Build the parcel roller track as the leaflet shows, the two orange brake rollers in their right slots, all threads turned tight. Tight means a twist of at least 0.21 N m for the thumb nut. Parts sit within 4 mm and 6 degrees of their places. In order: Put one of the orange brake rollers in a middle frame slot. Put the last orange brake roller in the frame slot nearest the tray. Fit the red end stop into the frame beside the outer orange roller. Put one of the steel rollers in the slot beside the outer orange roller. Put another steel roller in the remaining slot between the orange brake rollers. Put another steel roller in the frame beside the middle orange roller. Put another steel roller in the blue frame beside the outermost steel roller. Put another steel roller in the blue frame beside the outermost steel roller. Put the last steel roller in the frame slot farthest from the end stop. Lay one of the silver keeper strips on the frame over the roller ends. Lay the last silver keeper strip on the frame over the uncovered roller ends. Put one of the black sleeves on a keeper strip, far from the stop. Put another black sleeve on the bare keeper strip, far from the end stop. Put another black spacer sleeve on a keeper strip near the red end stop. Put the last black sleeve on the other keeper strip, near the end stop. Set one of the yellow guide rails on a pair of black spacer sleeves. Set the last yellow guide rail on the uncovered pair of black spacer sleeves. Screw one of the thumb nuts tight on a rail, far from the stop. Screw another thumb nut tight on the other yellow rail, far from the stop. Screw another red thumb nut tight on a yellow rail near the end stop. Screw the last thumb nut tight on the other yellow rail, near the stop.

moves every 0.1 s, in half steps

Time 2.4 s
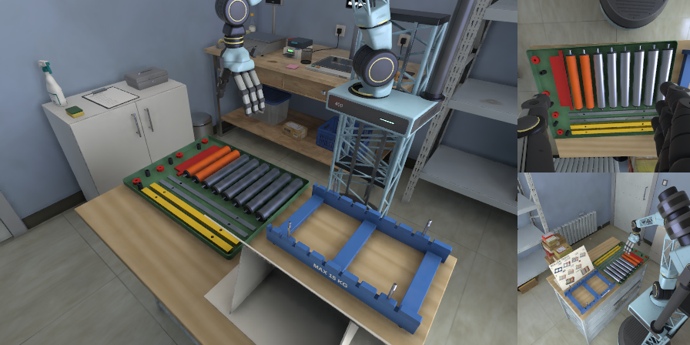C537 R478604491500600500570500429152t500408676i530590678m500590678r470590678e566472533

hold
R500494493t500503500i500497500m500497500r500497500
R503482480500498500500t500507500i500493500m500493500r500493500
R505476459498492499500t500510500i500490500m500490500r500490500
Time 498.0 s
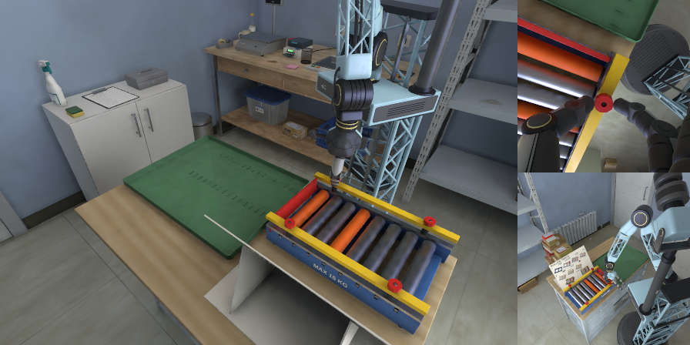C537 R560646439501600505536495593027t500474676i530624658m500524678r470621660e556471484

Rt500502499m500497499
Rt500508497i500498501m500488496r500501499
Rt500513495i500494505m500480492r500497502
Rt500514495i500491507m500479492r500493505
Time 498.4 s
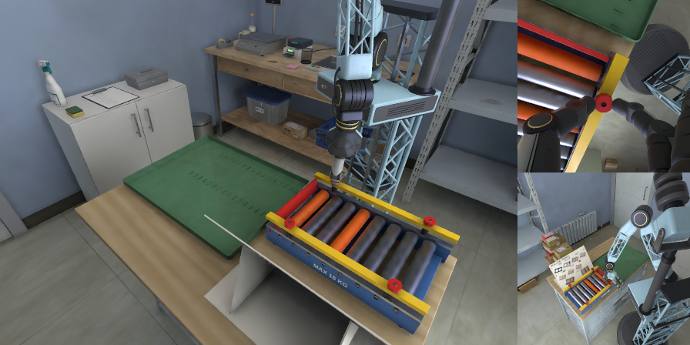C537 R560646439501600505536495593023t500476675i530619662m500522677r470619662e556471483

Rt500514495i500493506r500493505
Ri500495504r500496503
Rt500513496i500497502m500481493r500499500
R500498500500506500500t500512496r500501499
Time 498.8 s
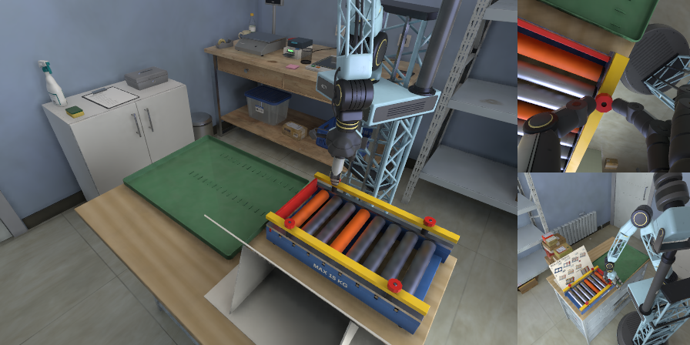C537 R560646439502600505537495593022t500477675i530609670m500522677r470606672e556471483

R500498500500542500500m500482494r500501499
R500500502498584500500
R500500502498604501500t500511496i500501499m500483494e534492494
R500498502500608500500
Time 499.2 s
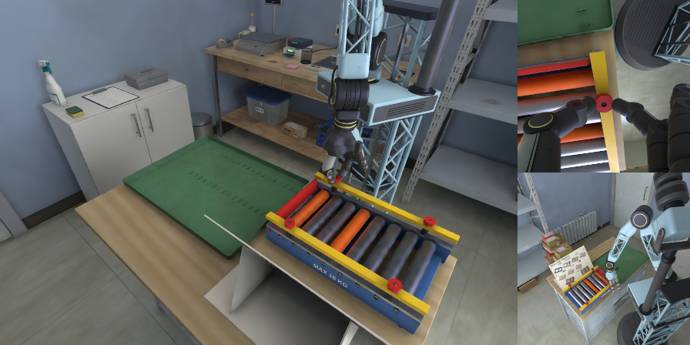C537 R560646439504600502584496554022t500477675i530605672m500522677r470603673e561470483

R500498500500610500500t500510496m500484494
R500500500500608500500e537494491
R500498500500608500500t500510497m500485495
R500498500500608500500
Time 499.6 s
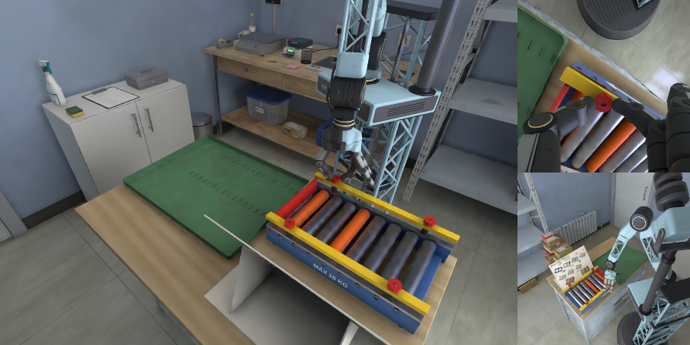C537 R560646439505600499596495474022t500476675i530603674m500522677r470603673e568469481

R500500500498608501500
R500500500498608501500
R500500500500608500500e551496484
R500500500500608500500m500486495
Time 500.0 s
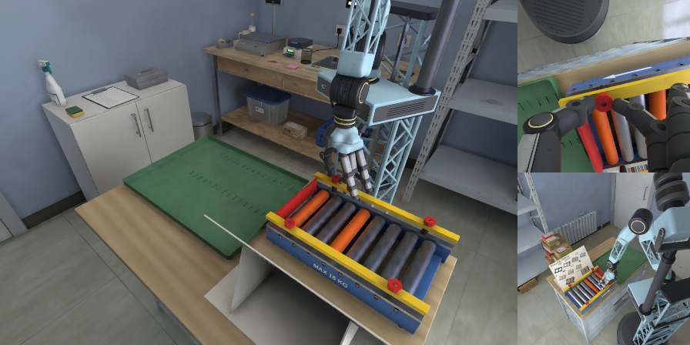C537 R560646439502600495546495411022t500476676i530603674m500522677r470603673e577468479

R500500500500608500500t500509497m500487496
R500500500500606500500m500488496
R500500500500604502500
R500500500500604502500t500508497m500489496
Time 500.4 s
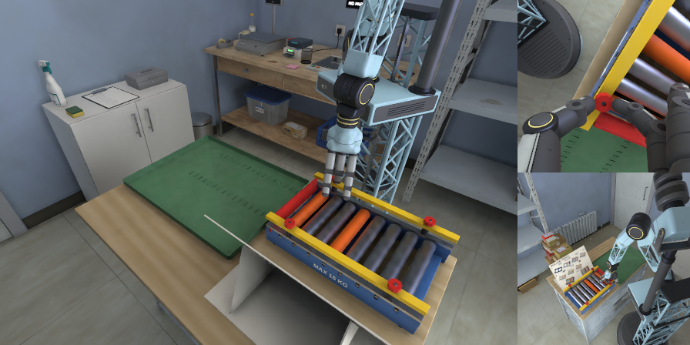C537 R560646439498600495467495406022t500476676i530603674m500522677r470603673e589469475

R500500500500602502500e571512479
R498500500500600500500
R500500498500598500500e574520475
R498500500500594502500t500509497m500488496
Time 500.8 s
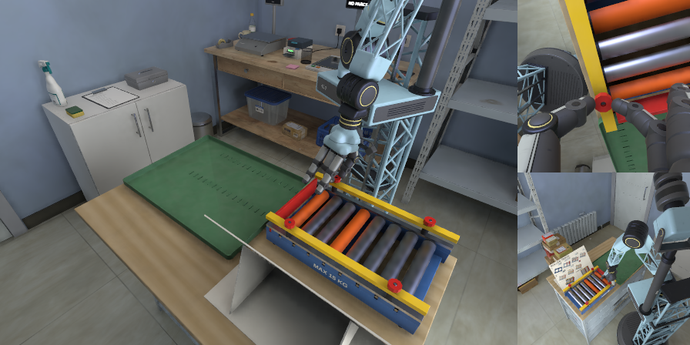C537 R560646439496600498416495447023t500476676i530603674m500521677r470603673e603472471

R500500500500594502500t500510497
R500500500500594502500m500488496e572528475
R498500500500594502500e573532473
R498500500500592502500e568536476
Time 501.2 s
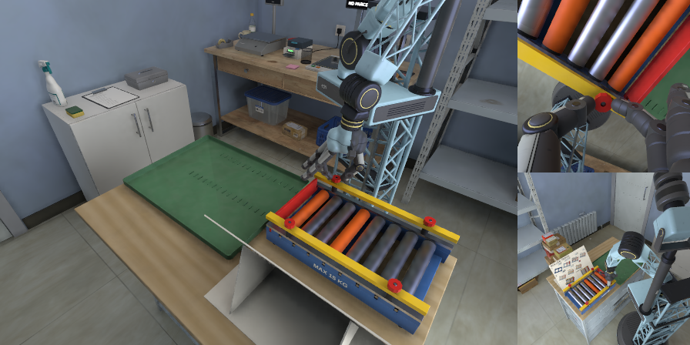C537 R560646439494600502403494524022t500476676i530603674m500521677r470603673e618478465

R498500500498590500500
R498500500498590500500t500509497m500489496e557538477
R498500500500590500500
R498500500500590500500t500508497m500490496
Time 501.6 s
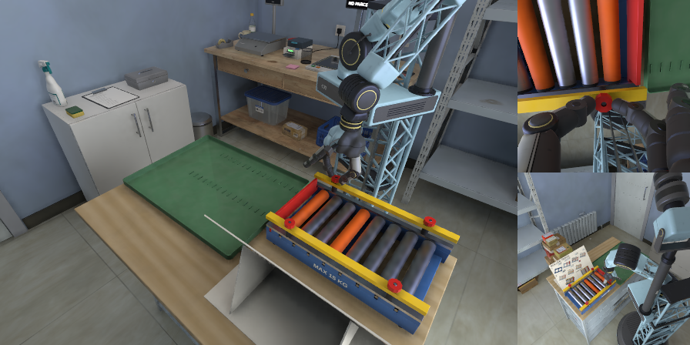C537 R560646439496600504441495580022t500476676i530603674m500522678r470603673e631486460

R498500501500590500500e543538478
R498500501500590500500m500488496
R498500501500590500500t500509497m500488496
R498500501500590500500m500487496e530536481
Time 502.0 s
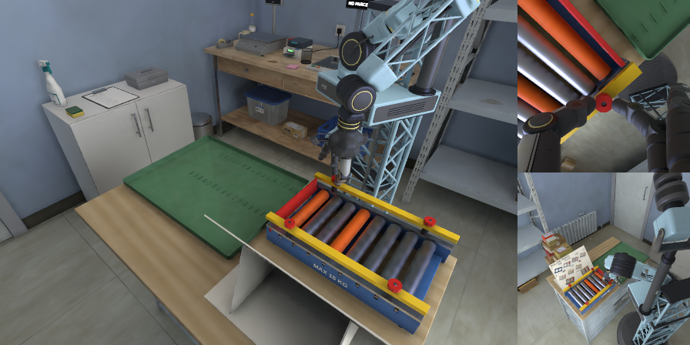C537 R560646439500600505505495600022t500476675i530603674m500522677r470603673e639494456

R500500502500572500500t500510497m500486495
R500500502500536500500
hold
hold
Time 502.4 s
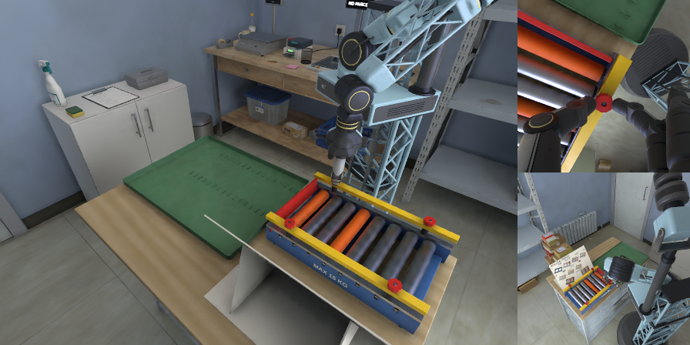C537 R560646439501600505530495595022t500477675i530603674m500522677r470603673e642498454

hold
Rt500505499i500503498m500493498r500503498
Rt500501500i500501500m500499500r500501500
Rt500499500m500501500
hold
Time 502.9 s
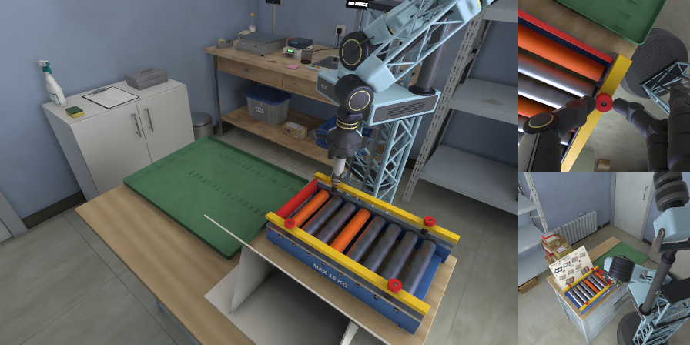C537 R560646439501600505529495595024t500476676i530602674m500523678r470603674e642498454

Rt500499500i500501500m500501500r500501500
Rm500501500
R500500500t500496500i500503498m500504500r500503498
Rt500495499i500503498m500503500r500503498
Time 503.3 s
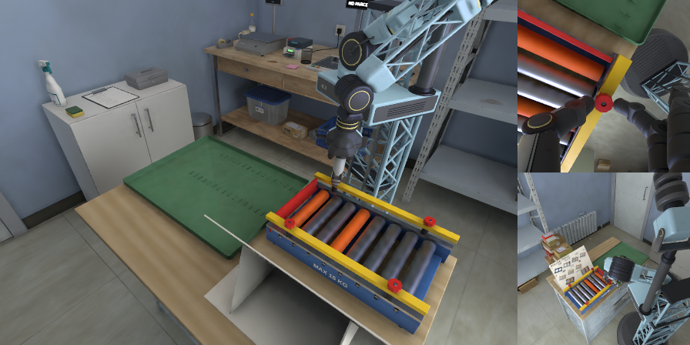C537 R560646439501600505529495595027t500475676i530603673m500524678r470604673e642498454

Rm500502500
Rt500498500i500508495r500508495
R500500500500484500500i500513491r500514490
R500498500500448500500i500511493r500511492e489484510
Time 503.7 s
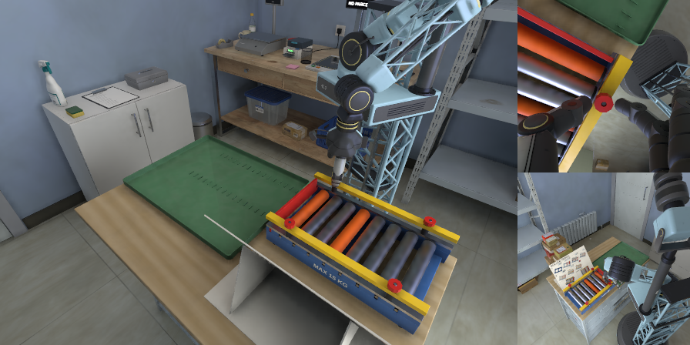C537 R560646439501600505525495597033t500470676i530609670m500527678r470609669e641497454

R500498502500420500500i500513490r500514489
R501498502502410500500i500510491
R500498500502408500500i500509493m500501500e470464519
R502500500500408500500i500504496r500505495
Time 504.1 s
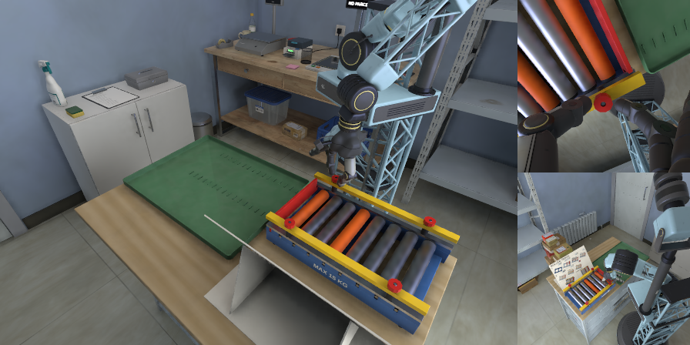C537 R560646439497600505461494592033t500470676i530621661m500527678r470622660e635490458

R502500500500410500500i500504496e460464521
R500498502500410500500
R501498502500410500500r500505496
R500500502500410500500r500505496e449466522
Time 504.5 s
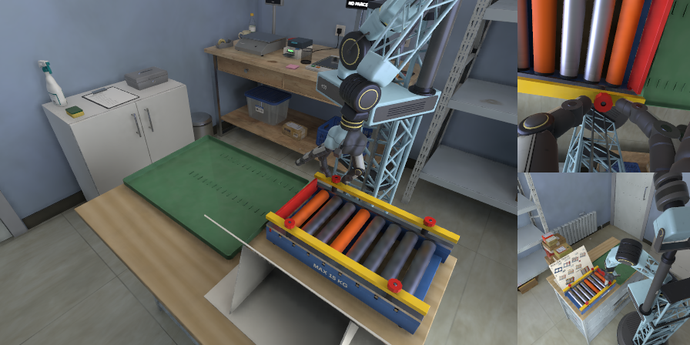C537 R560646439495600502411494546034t500470676i530624657m500528678r470621661e624481463

R500500502502412500500
R502500500502412500500
R500498500500410500500
R498498501500408498500
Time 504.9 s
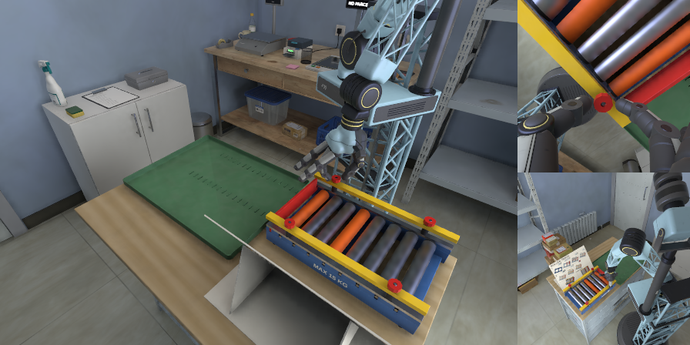C537 R560646439494600500401494488034t500470676i530625657m500528678r470625657e612475468

R500500502500406498500
R500500502500404500500e433480520
R498498501500402500500
R500498502502400500500
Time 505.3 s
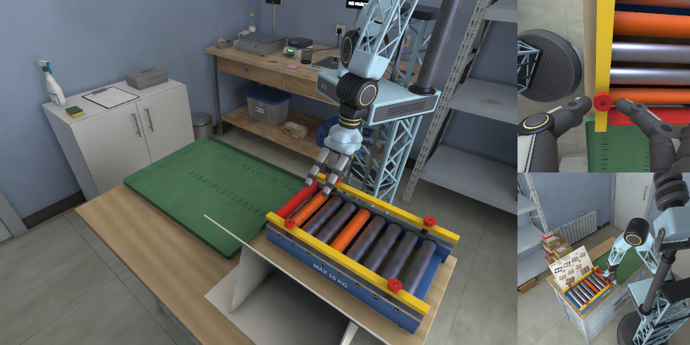C537 R560646439496600496442494419034t500470676i530625657m500528678r470625657e597470473

R498500500502398499500
R500500500500396498500
R498498500500394498500
R498498501500394498500
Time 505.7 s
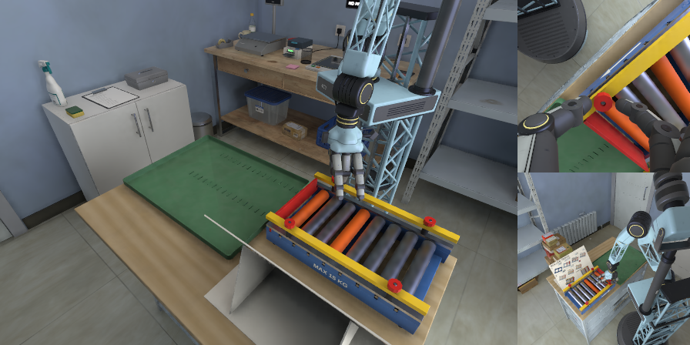C537 R560646439500600495517495402034t500470676i530625657m500528678r470625657e583468477

R500500500500394498500e451500514
R500500500500392500500
R500500500500392500500
R498500501502392499500
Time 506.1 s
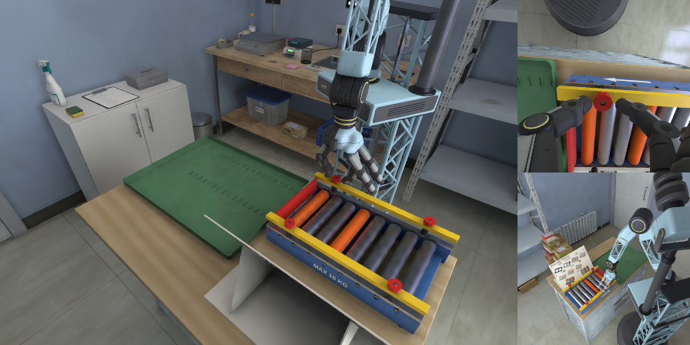C537 R560646439503600497584495446034t500470676i530625657m500528678r470625657e573468480

R498500500502392499500
R500500498500394500500
R500500500500394500500e470506505
R500500500500392500500
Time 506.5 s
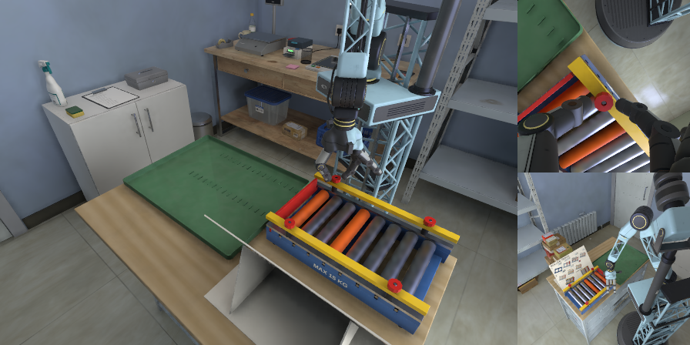C537 R560646439504600500599496515034t500470676i530625657m500528678r470625657e565469482

R502500500502392500500
R500500500502394500500
R500502500500396498500t500501500m500499500e472508503
R500502498500430498500t500504500m500496500
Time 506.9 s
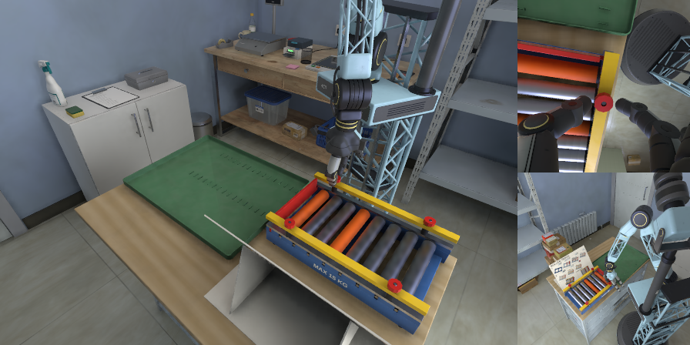C537 R560646439502600505547495588034t500470676i530625657m500528678r470625657e558471483

R500500500500474500500t500505500m500495500
R502500500t500505500
Rt500502499r500499500
R500500500t500507498i500496504m500489497r500497503
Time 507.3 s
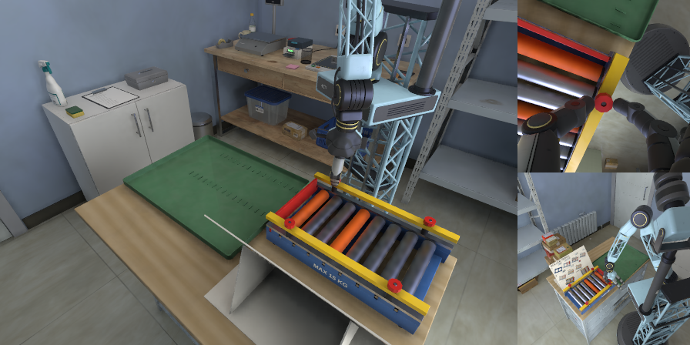C537 R560646439502600505536495593026t500475676i530625657m500524678r470624657e558471483

Rt500512495i500493506m500480492r500493506
Rt500514495i500493506m500477491r500493506
Rt500514495i500492506r500491507
Ri500492506m500480493r500492506
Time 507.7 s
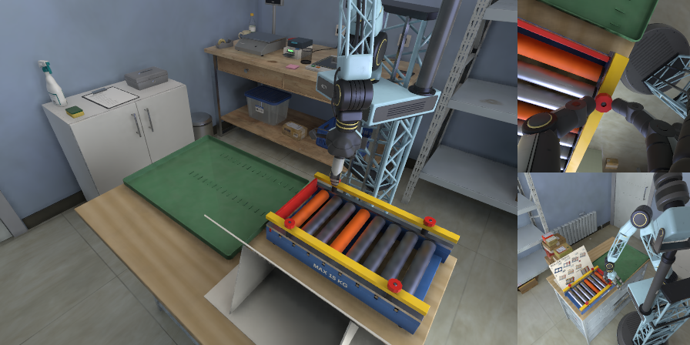C537 R560646439502600505537495593022t500476675i530618662m500522677r470616665e558471483

Rt500513496i500492506
Rt500512496i500492505r500498501
Ri500492505m500481493
R500500500500502500500t500511497i500492505m500482494
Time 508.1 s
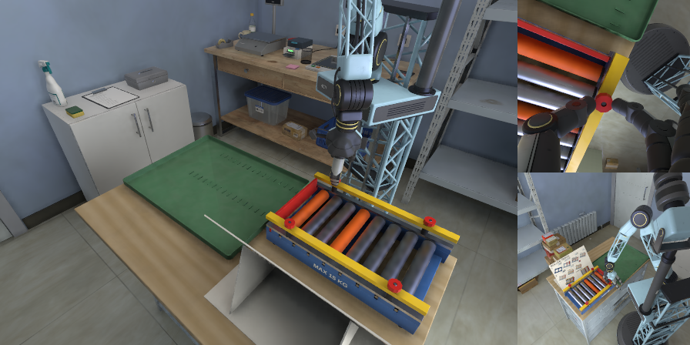C537 R560646439502600505537495593022t500476675i530607670m500522678r470605672e558471483

R500500500500536500500t500510497i500492505m500483494r500503498
R500500500500580500500i500493503
R500500502500604500500t500509497i500496502m500484494
R500500502498610500500i500497501m500485495
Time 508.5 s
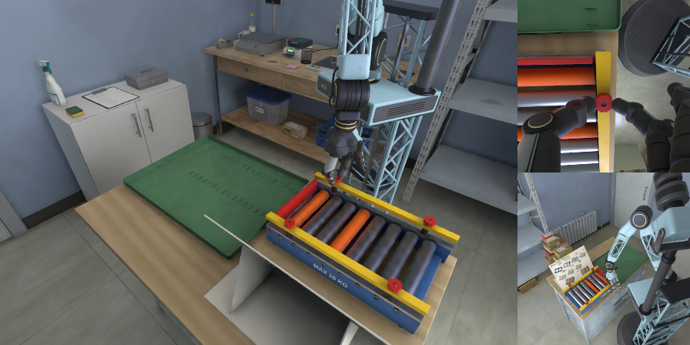C537 R560646439504600504577495564022t500476675i530598675m500522678r470604673e561470482

R500500502498610501500i500496502m500486495
R500500500500608500500t500508497
R500500500500608500500i500497501e540496489
R500500500500608500500
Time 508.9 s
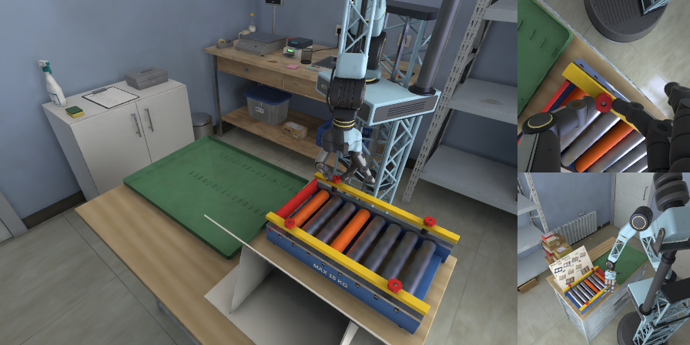C537 R560646439505600499599495486023t500476675i530595676m500522678r470604673e568469481

R500500500500608500500
R500500500500608500500t500510497m500485495
R500500500500608502500
R500500500500608502500e553500485
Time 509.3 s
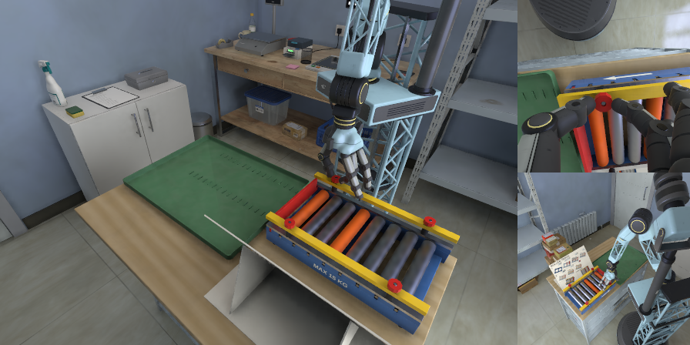C537 R560646439502600496556495418022t500476675i530594676m500522678r470604673e577469478

R500500500498608500500
R500500500498606500500
R500500500500606500500e567506478
R500500500500604502500
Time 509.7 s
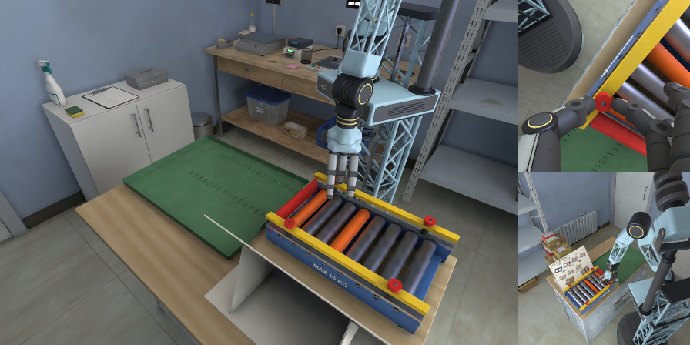C537 R560646439499600495479495402022t500476675i530594676m500521678r470604673e588469475

R500500500500604502500t500509497m500487495
R500500500500600500500
R500500500500596500500t500508498m500488496
R500500500500596502500e576524476
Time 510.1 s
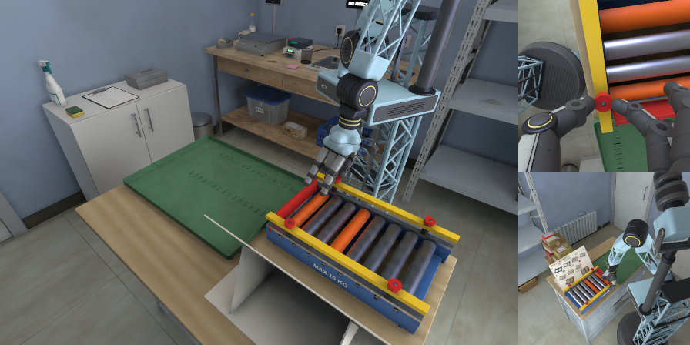C537 R560646439496600497417495445022t500475676i530594676m500521678r470605673e603472470

R500500500500594502500
R500500500500592502500m500489496
R498500500500590500500t500508497m500490496e570534474
R498500500500590500500t500507498
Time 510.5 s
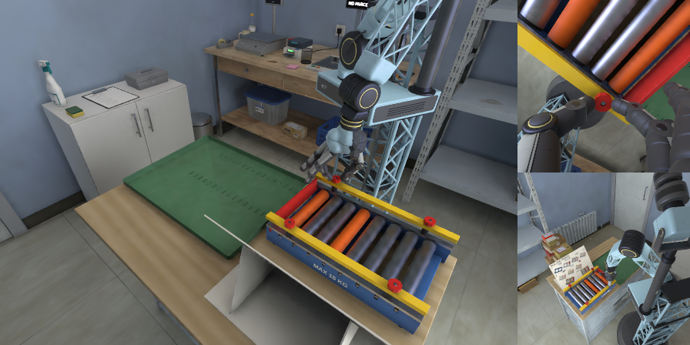C537 R560646439495600501401495512023t500475676i530594676m500521678r470605672e619478465

R500502500500590502500m500491497
R498500500500590502500e557538477
R498500500500590502500m500490497
R498502500500590500500e550540475
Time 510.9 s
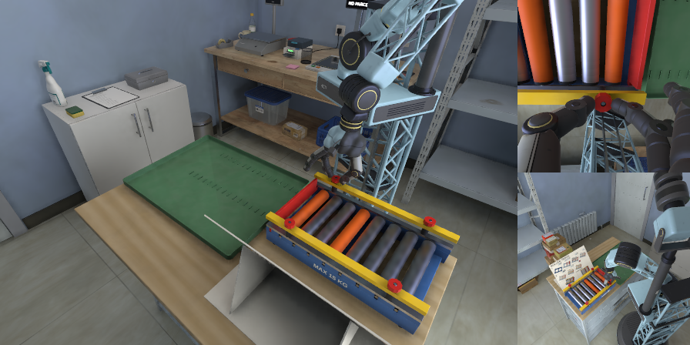C537 R560646439496600504425494566023t500475676i530594676m500521678r470605672e631486460

R498502500498590500500
R498502500500590500500e538538479
R498500501500590500500
R498502500500590500500t500506498m500491497e530536481
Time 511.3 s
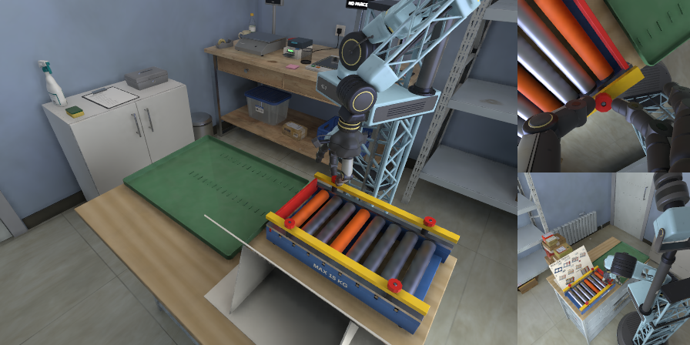C537 R560646439499600505493494600023t500476676i530594676m500522678r470605672e639495456

R498502500498578500500m500492497
R500500500500544500500
R500500502500514500500m500490497
Rt500506498m500489497
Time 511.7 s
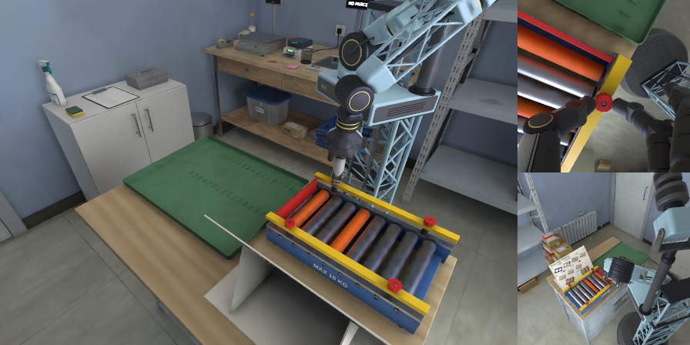C537 R560646439501600505530495595023t500476676i530594676m500522678r470605672e642498454

Rt500507498
hold
Rt500506498m500490497
R500502502
hold
Rm500491497
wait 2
Rt500504499m500495499r500502499
Rt500501500m500499500r500501500
Rt500499500m500501500
hold
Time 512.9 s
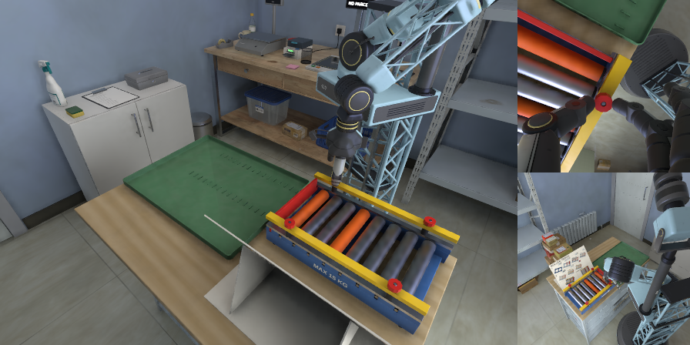C537 R560646439501600505530495595025t500474676i530594676m500523678r470604673e642498454

Rt500499500m500501500
Rt500499500m500501500
Rt500496500i500502499m500504500r500502499
Rt500496500
hold
Ri500513493r500509494
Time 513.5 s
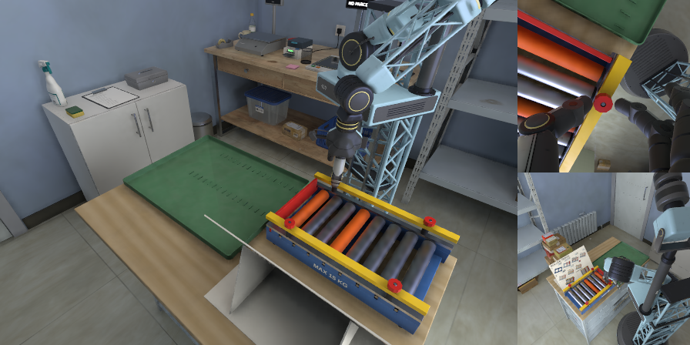C537 R560646439501600505530495595033t500471676i530596676m500527678r470606672e642498454

R498498500500488500500i500520489r500509494
R500498500500452500500i500520488r500508494e492486506
R500496500500420500500i500516489r500507495
R500496500500408500500i500510492
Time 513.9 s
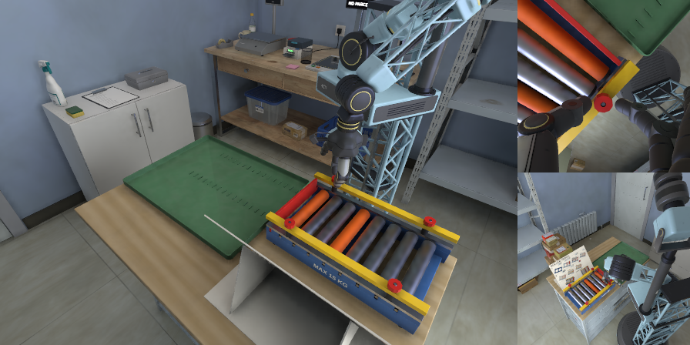C537 R560646439500600505506495600034t500470676i530615665m500527678r470613667e640495455

R500498502500408500500i500506494r500506495e470464521
R501500502502410500500i500503497r500505496
R502500500502410500500i500504496r500505496
R500498500500410500500i500505496r500505496e455462522
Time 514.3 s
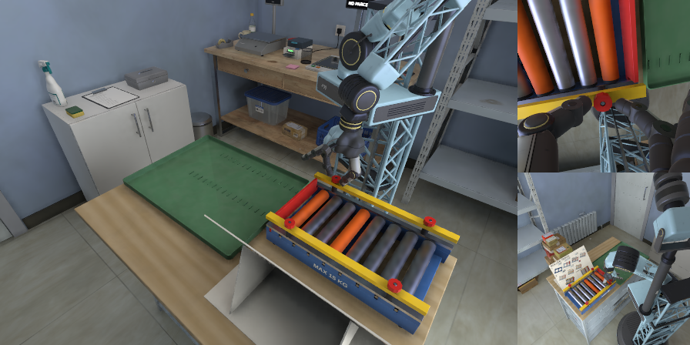C537 R560646439496600505440494580034t500470676i530620661m500527678r470617664e632487460

R500498502500410500500r500505496
R501500502500410500500r500505495
R500500502500410500500
R500498502500410500500r500504496e443468523
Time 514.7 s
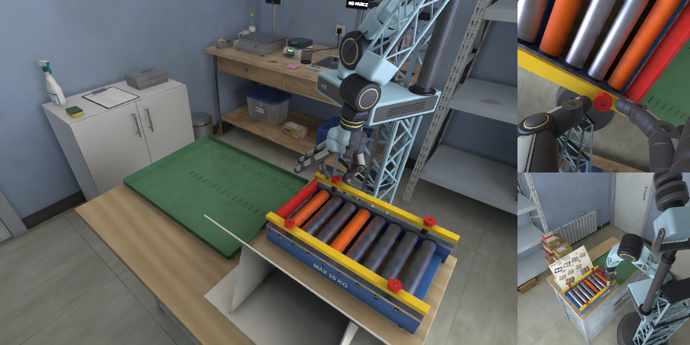C537 R560646439494600501401494515034t500470676i530625657m500527678r470621661e619478465

R500498500502410500500r500503497
R502500500502410500500r500503497
R500500502500408498500
R497498503500404498500r500503497
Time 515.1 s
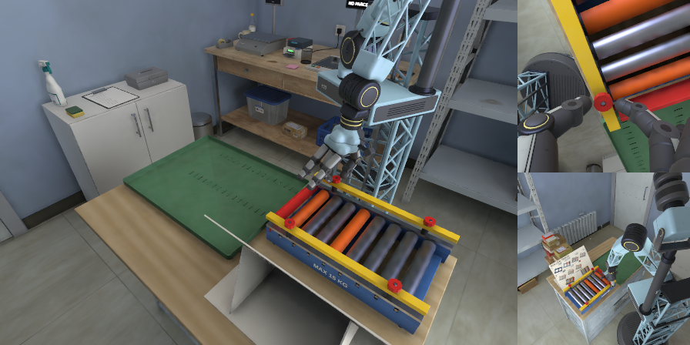C537 R560646439495600498415494448034t500470676i530625657m500527678r470619662e606473470

R498498501500402500500r500503497
R500500500500400500500r500506495e437486521
R500500500500398498500
R500500502502396499500r500508493
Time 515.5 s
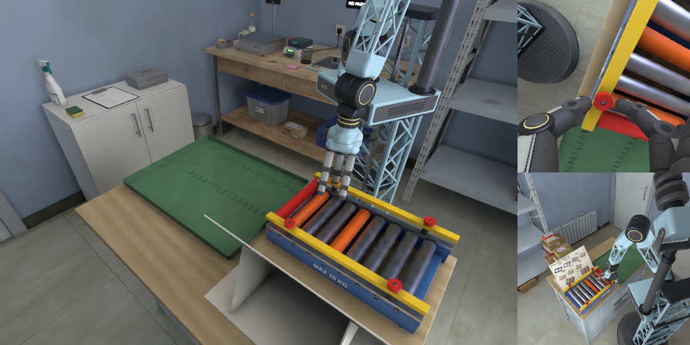C537 R560646439497600495466494406034t500470676i530625657m500527678r470620661e591469474

R498498501502394499500r500503497
R498498500500394498500
R500500500500394498500
R500500500500392500500
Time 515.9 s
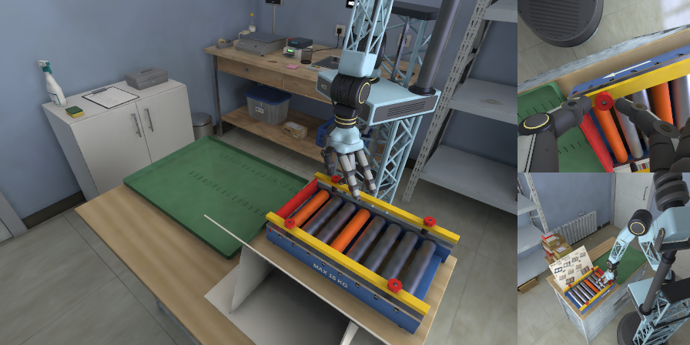C537 R560646439502600496553495416034t500470676i530625657m500527678r470624657e578468478

R500500500500392500500e458502510
R500500500500394498500
R500500500502394499500
R498500500502392500500
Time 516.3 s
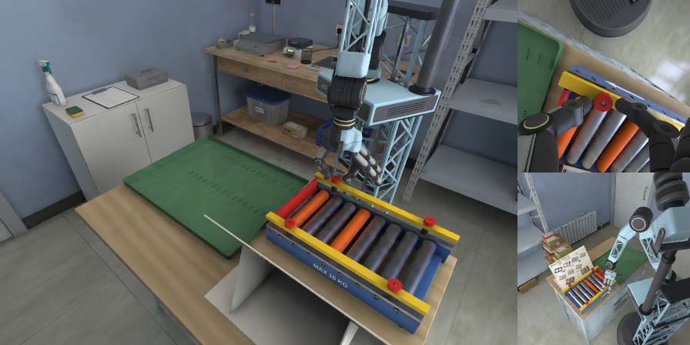C537 R560646439504600499598495482034t500470676i530625657m500527678r470625657e570469480

R500500500500392500500e467506506
R500500500500392498500
R500500500500392500500
R500502498500394500500e474506504
